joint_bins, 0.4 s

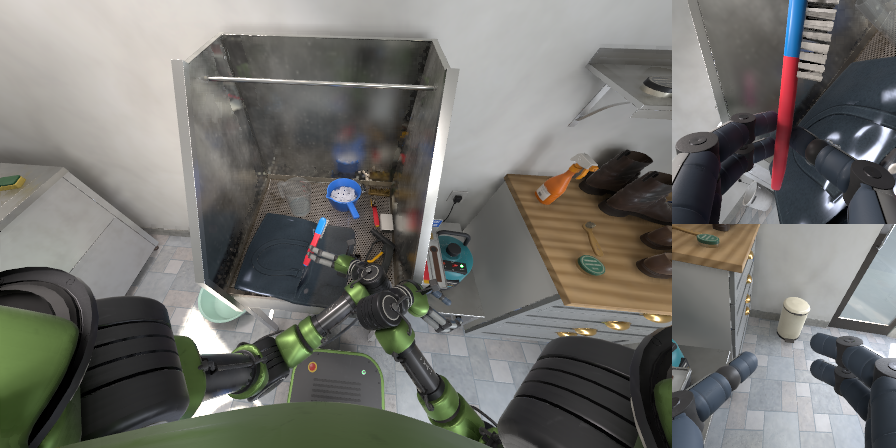R joints -43 -24 138 -65 -107 163, 277 -279 1036, -11 -91 -40, -96 -1 29, 41, tips 0 -30 145, 12 29 146, -12 28 146. L joints -50 2 100 -57 -99 126, 448 110 990, 35 94 -5, 53 -24 -82, 6, tips 0 11 144, 12 -12 146, -12 -12 146. Torso joints 655. Base. Head 5 55. Camera 103 5 1650, 57 5 -82, 9 -100 0

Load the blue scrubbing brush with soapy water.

89 155 127 125 147 127 84 128 128 128 128 128 128 128 128 128 122 118 110 74 127 109 0 128 128 128 128 128 128 128 128 128 128 128 128 128 128 128
